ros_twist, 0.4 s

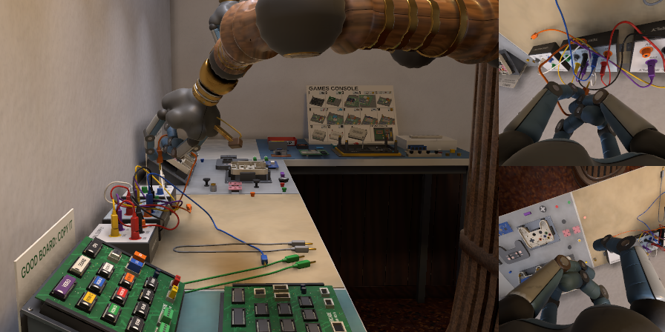R 520 -498 367, -7 14 -99, 90 44 0, 0, tips 0 19 150, 42 0 179, 0 -24 107, -41 0 179. L 691 -71 180, 51 -45 -73, -24 74 -62, 0, tips 0 -20 151, 5 0 170, 0 24 107, -19 0 179. Base. Camera 581 1174 383, -6 -98 -18, -100 6 0

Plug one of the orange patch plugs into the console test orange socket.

right_twist: {linear: {x: 0.000, y: 0.000, z: 0.000}, angular: {x: 0.00, y: 0.00, z: 0.00}}
right_gripper: {position: 0.000}
right_thumb: {thumb_x: 0.000, thumb_y: 0.000, thumb_z: 0.000}
right_index: {index_x: 0.000, index_y: 0.000, index_z: 0.000}
right_middle: {middle_x: 0.000, middle_y: 0.000, middle_z: 0.000}
right_ring: {ring_x: 0.000, ring_y: 0.000, ring_z: 0.000}
left_twist: {linear: {x: 0.056, y: 0.059, z: -0.102}, angular: {x: -0.48, y: -0.13, z: 0.05}}
left_gripper: {position: 0.000}
left_thumb: {thumb_x: 0.000, thumb_y: 0.000, thumb_z: 0.000}
left_index: {index_x: 0.000, index_y: 0.000, index_z: 0.000}
left_middle: {middle_x: 0.000, middle_y: 0.000, middle_z: 0.000}
left_ring: {ring_x: 0.000, ring_y: 0.000, ring_z: 0.000}
cmd_vel: {linear: {x: 0.000, y: 0.000}, angular: {z: 0.000}}
